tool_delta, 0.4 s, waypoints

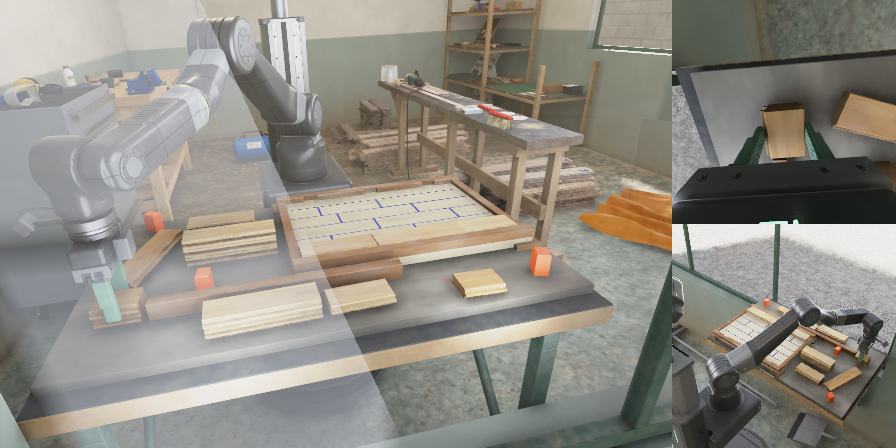R -362 385 555, 0 100 0, -22 0 97, 55. Base. Camera 1226, -2 43 90, 100 5 0

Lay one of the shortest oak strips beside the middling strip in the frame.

R488505465500500508490 B500500500
